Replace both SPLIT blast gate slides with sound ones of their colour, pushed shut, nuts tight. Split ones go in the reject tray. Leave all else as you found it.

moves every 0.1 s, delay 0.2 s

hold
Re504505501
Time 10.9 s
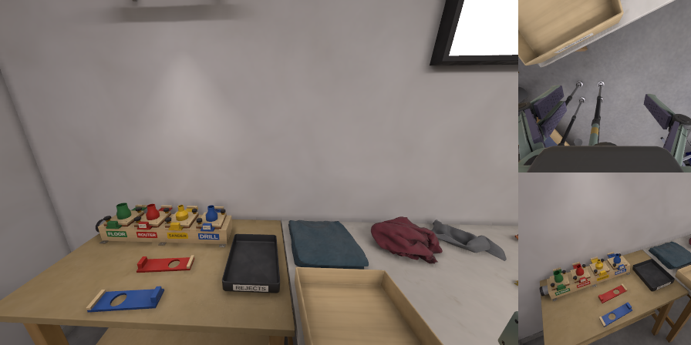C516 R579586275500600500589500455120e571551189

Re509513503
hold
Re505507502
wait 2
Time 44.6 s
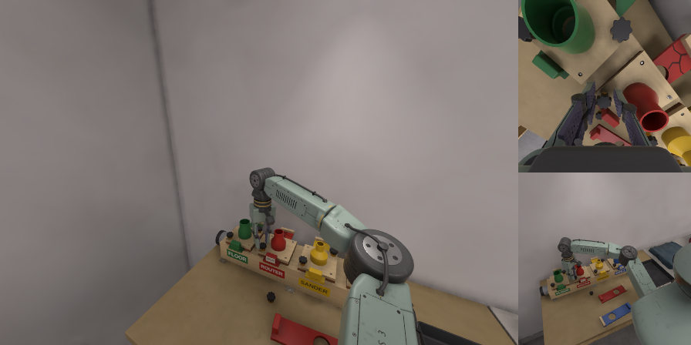C516 R504606387499600500595501532030e556562315

R486500522
R489500529
R498500520
R510500500
R515500478e524496483
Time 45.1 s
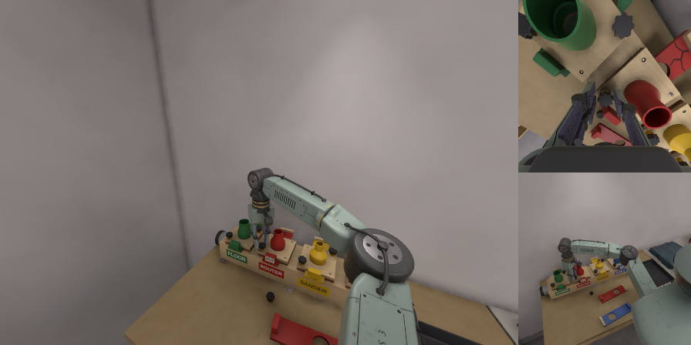C516 R501606390500600500595500532029e552562317

R511500471
R502500479
R493500500
R486500522
R490500529
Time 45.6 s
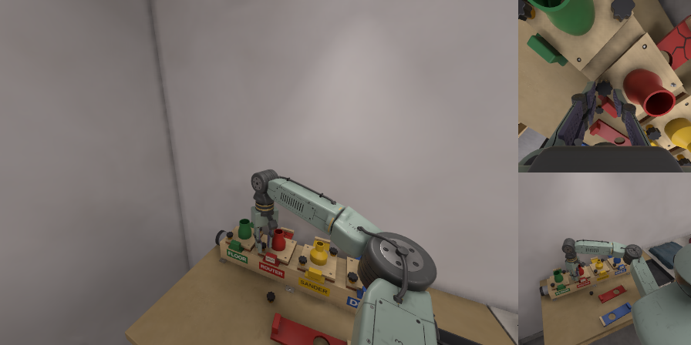C516 R505606382500600501595500532029e560561312

R499500520
R509500499
R514500477e524496483
R511500475
R503500491
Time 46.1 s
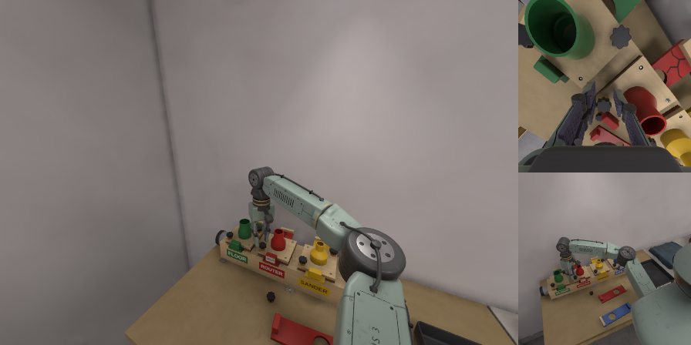C516 R503606388499600500595501532030e556562314

R497500504
R497500506
hold
hold
hold
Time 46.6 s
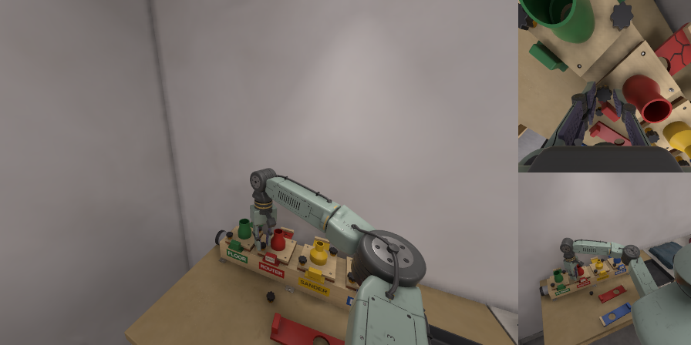C516 R504606385500600500595500532029e557561314

R498500510
R498500517
R504501501
R511501479e521497485
R507500475e520495485
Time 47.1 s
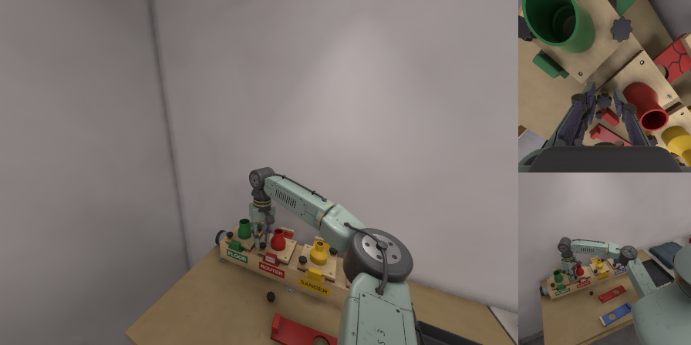C516 R503606389500600500595500532029e554562316

R496499489
R489500512
R487500528
R493500525
R504501511
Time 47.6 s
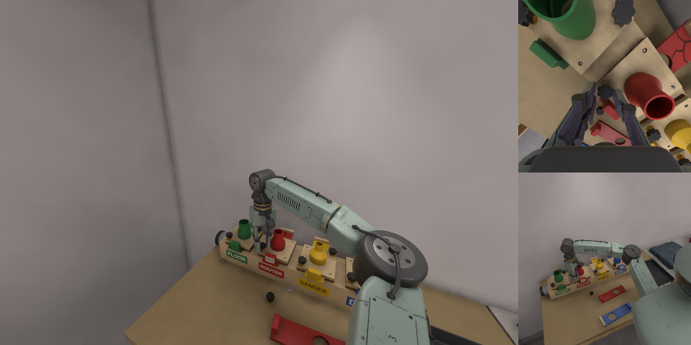C516 R503606386500600500595500532030e557561313

R514500488
R514500472e527497481
R507500475e520495484
R496500489
R489500512
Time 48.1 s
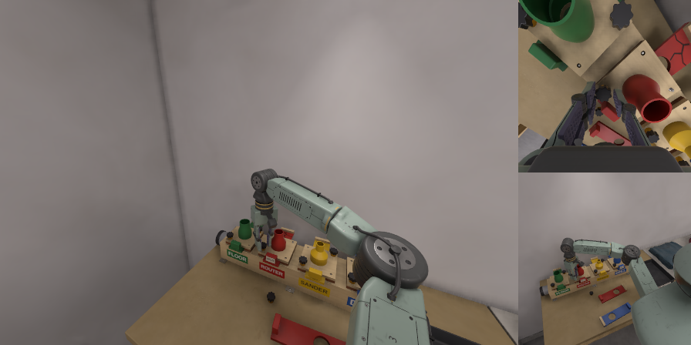C516 R505606383499600501595500532029e560561312

R487500528
R493500526
R504500511
R513500488e516497489
R514500473
